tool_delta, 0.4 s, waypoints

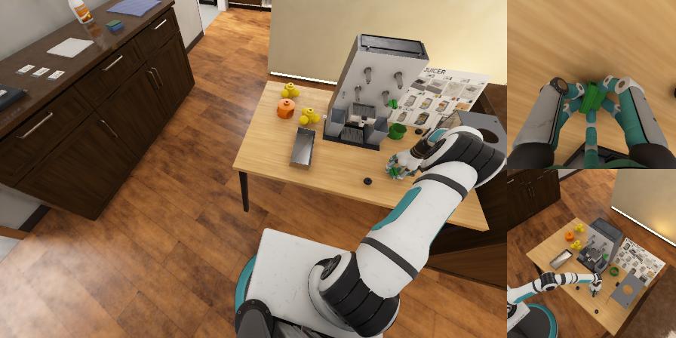R 692 799 479, 0 100 0, -77 0 64, 35, tips 0 -23 146, 27 -9 147, 14 20 146, -17 22 147, -21 -8 145. Base. Head 16 58. Camera 816, 0 85 53, 100 0 0

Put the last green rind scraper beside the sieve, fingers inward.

R500500476500500499485t500521488i468511480m482474480r521473480l526510483 B500500500
